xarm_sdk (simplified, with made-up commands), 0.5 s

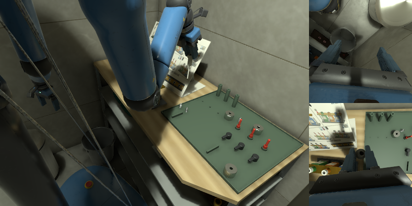R 544 -118 984, 48 -5 -87, -11 -99 0, 26. L 144 510 607, 0 0 -100, -30 95 0, 94. Base. Camera -111 -480 1290, 61 51 -61, 66 -75 2
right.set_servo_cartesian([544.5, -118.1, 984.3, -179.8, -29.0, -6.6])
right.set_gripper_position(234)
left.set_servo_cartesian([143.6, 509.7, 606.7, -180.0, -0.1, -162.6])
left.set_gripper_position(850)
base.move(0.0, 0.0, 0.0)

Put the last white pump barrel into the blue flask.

right.set_servo_cartesian([463.0, -9.6, 1000.0, -179.9, -28.7, 3.5])
right.set_gripper_position(134)
left.set_servo_cartesian([143.5, 509.8, 606.6, -180.0, 0.0, -162.6])
